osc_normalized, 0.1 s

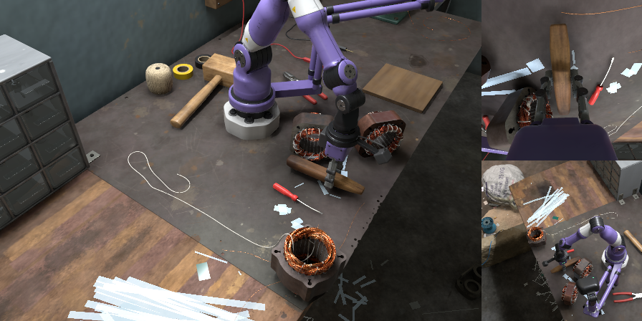R 260 142 34, -1 0 -100, 75 -67 0, 28. Camera 872 -160 709, -71 11 -69, 15 99 0

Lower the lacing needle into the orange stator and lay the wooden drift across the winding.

[0.049, -0.016, 0.118, -0.001, -0.014, 0.060, 1.00]
